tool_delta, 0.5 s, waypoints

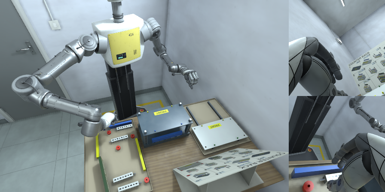R -224 769 524, 5 99 17, 40 -17 90, 37, tips 14 24 135, 25 77 136, 7 77 136, -11 43 72. L 335 711 814, 25 42 -87, -11 91 41, 19, tips 12 -8 134, 22 -42 118, 6 -43 116, -11 -41 115. Base. Camera 871, -2 71 71, 100 2 0

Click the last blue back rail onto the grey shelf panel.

R521528540508484435501t500500500i500501501m500500499r500500500 L500500500500500500499t500500500i500501500m500501501r500500500 B500500500
